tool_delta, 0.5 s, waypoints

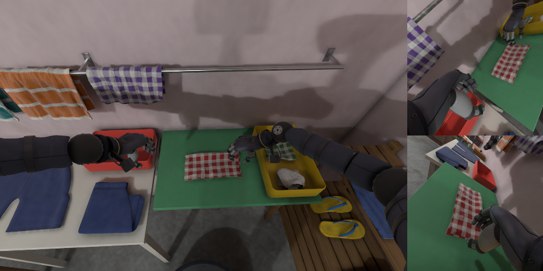R 149 661 422, -8 100 0, -97 -8 24, 34, tips 15 23 124, 21 72 125, 4 72 125, -12 72 122, -28 74 110. L -200 535 348, 6 100 6, -47 8 -88, 44, tips 15 -18 124, 21 -76 125, 4 -76 125, -13 -76 121, -28 -78 109. Base. Head 0 50. Camera 1527, 0 77 64, 100 0 0

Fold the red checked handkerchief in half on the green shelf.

R506498527500500468499t500500500i500500501m500500500r500500500l500500500 L492544476500498518501t500500500i500500500m500500500r500500500l500500500 E501500
